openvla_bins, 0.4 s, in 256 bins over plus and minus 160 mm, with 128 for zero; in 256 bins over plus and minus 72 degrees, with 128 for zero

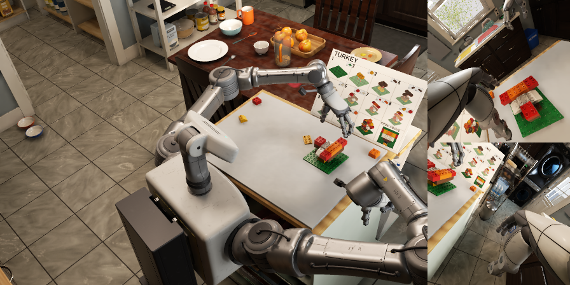R 501 218 1371, 11 73 67, 80 -47 38, 74, tips 11 6 134, 25 96 135, 7 96 135, -11 43 71. L 463 -60 1695, 11 73 67, -68 -44 59, 102, tips 9 8 133, 26 -111 135, 7 -110 135, -11 -43 71. Base. Camera 1291, -11 -73 -67

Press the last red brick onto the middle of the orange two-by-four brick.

128 128 128 128 128 128 184 128 128 128 128 128 128 128 128 128 128 128 128 101 101 151 126 116 116 178 130 119 128 128 139 128 128 137 128 128 128 128 128 128 128
